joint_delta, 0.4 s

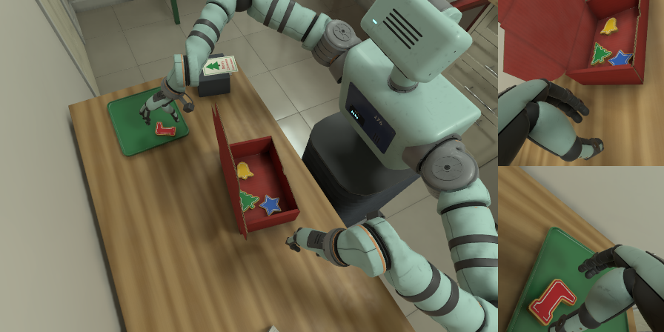R joints 110 75 -94 97 90 -76 97, 644 -296 61, -1 0 -100, 94 -35 -1, 72, tips 13 -3 105, 18 81 106, 3 82 105. L joints 71 81 -27 119 130 -100 37, 471 227 129, -10 13 -99, -62 76 17, 32, tips 13 -16 104, 18 -62 106, 4 -61 106. Torso joints 136. Base. Camera 680 285 759, -25 -41 -87, -89 44 5

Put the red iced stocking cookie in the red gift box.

R488494498498484511506499t500500500i500500500m500500501 L500500500500500500500501t499500500i500500500m500500500 B500500500
